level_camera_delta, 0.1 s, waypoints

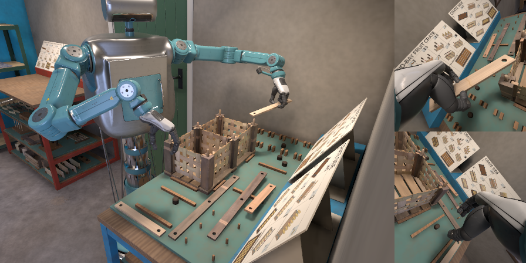R -105 423 764, 0 100 0, 96 0 -30, 50, tips 15 14 125, 21 79 126, 4 79 126. L 384 407 1150, -13 99 -1, -40 -4 91, 14, tips 18 -26 107, 17 -65 108, 6 -45 64. Base. Camera 655, 1 43 91, 100 -2 0

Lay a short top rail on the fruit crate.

R501500500499499500499t500500500i500500500m500500500 L464495489499535505486t501488495i502513495m500500500 B500500500
